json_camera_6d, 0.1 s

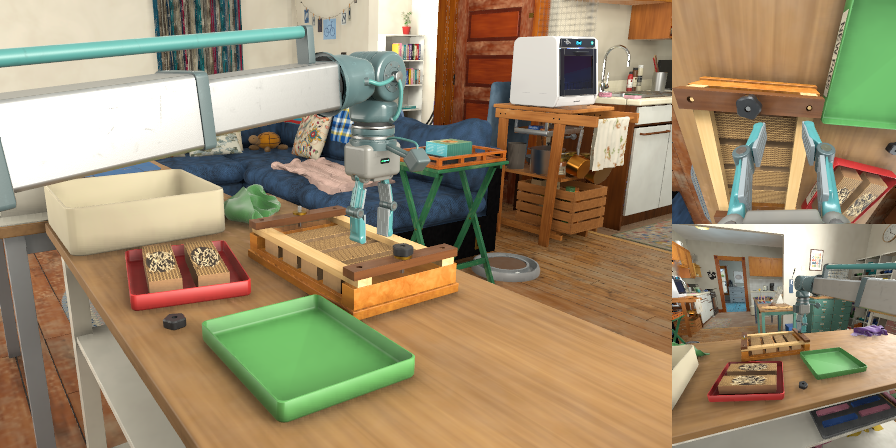R 54 9 901, 0 96 27, -76 18 -62, 44. Camera 1179, 0 -96 -27
{"arm": {"position": [0.054, 0.009, 0.901], "rotation": [0.646, 0.202, -0.736, -0.763, 0.175, -0.622], "gripper": 0.044}}

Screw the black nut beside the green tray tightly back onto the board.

{"arm": {"position": [0.005, 0.019, 0.892], "rotation": [0.885, 0.121, -0.450, -0.466, 0.240, -0.852], "gripper": 0.044}}
